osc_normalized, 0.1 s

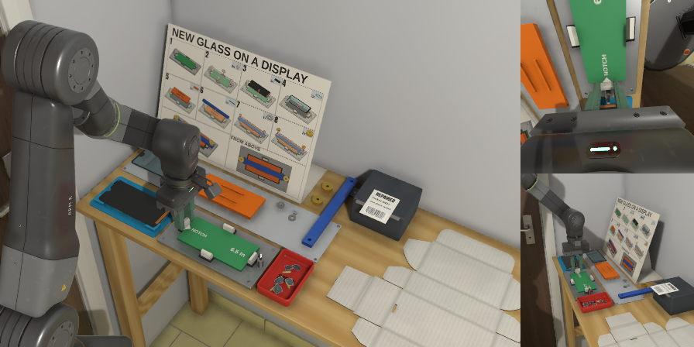R 418 -216 33, 1 1 -100, -84 55 0, 23. Camera -493 -339 1051, 72 -3 -69, -2 -100 2

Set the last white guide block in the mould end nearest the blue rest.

[-0.005, -0.001, 0.010, 0.031, -0.052, 0.001, 1.00]
